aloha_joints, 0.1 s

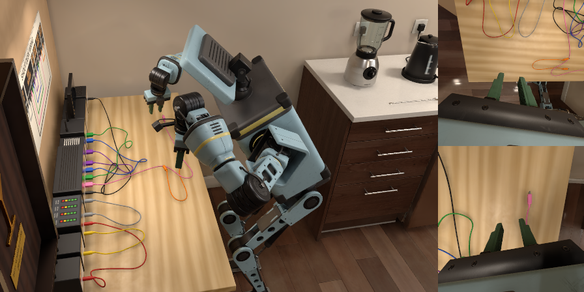R joints 122 71 -83 128 81 -106 128, 422 -376 102, 9 -27 -96, -96 -29 -1, 34. L joints 147 58 -71 113 115 -115 50, 410 287 320, 13 -3 -99, -22 -98 0, 31. Torso joints 334. Base. Camera 566 1364 1184, -20 -78 -59, -97 22 5
[2.571, 1.016, -1.240, 1.973, 2.005, -2.002, 0.873, 0.28, 2.132, 1.246, -1.449, 2.235, 1.409, -1.846, 2.229, 0.31, 0.334, 0.000, 0.000, 0.000]

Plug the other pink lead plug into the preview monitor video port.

[2.571, 1.015, -1.241, 1.972, 2.004, -2.003, 0.872, 0.28, 2.097, 1.396, -1.440, 2.265, 1.417, -1.822, 2.237, 0.31, 0.334, 0.000, 0.000, 0.000]
